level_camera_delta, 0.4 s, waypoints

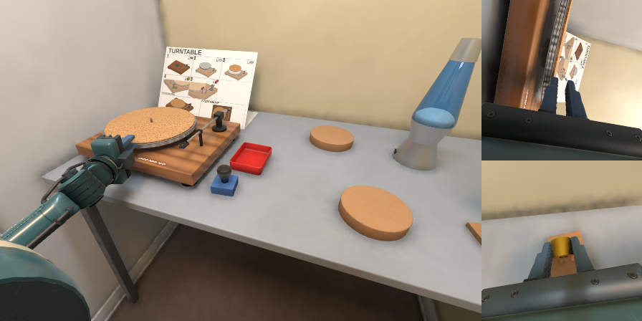R 647 332 288, 69 71 -12, -18 1 -98, 31. L -301 308 553, 4 5 100, 0 -100 5, 14. Base. Head 26 34. Camera 412, 0 55 83, 100 0 0

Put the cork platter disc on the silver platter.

R500498500500500500469 L513477443503500499500 B500500500
